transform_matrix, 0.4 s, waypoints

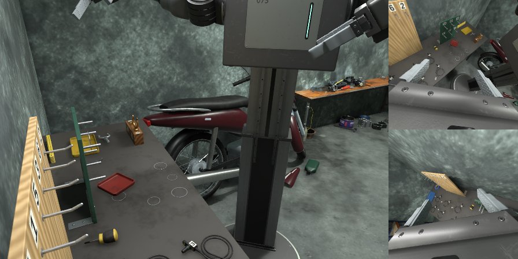R 388 -478 629, 84 0 -55, -21 -92 -32, 110. L 480 66 565, -19 -76 -62, -97 23 2, 110. Camera 1087 -33 652, -88 -22 -42, -24 97 0
right matrix: 0.507 -0.209 0.836 0.388 -0.385 -0.923 0.002 -0.478 0.771 -0.323 -0.548 0.629; gripper: 0.110
left matrix: -0.130 -0.972 -0.194 0.480 -0.603 0.232 -0.763 0.066 0.787 0.018 -0.617 0.565; gripper: 0.110

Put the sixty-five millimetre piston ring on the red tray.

right matrix: 0.645 -0.348 0.680 0.394 -0.544 -0.834 0.089 -0.474 0.536 -0.428 -0.728 0.475
left matrix: -0.130 -0.972 -0.194 0.480 -0.602 0.233 -0.763 0.066 0.787 0.018 -0.616 0.567
